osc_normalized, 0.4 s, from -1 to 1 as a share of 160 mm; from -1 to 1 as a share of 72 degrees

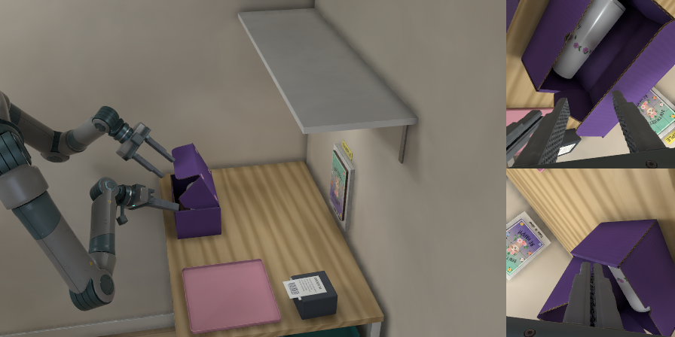R 572 -116 1019, 86 -4 -51, -29 78 -56, 3. L 603 8 1103, 61 -41 -68, 79 43 44, 58. Base. Camera -90 -1737 2200, 44 74 -51, 86 -51 0

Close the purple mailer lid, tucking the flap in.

[0.107, 0.011, -0.043, -0.191, 0.129, 0.194, 0.90, 0.206, -0.128, 0.174, 0.272, 0.051, -0.223, 0.09, 0.000, 0.000, 0.000]
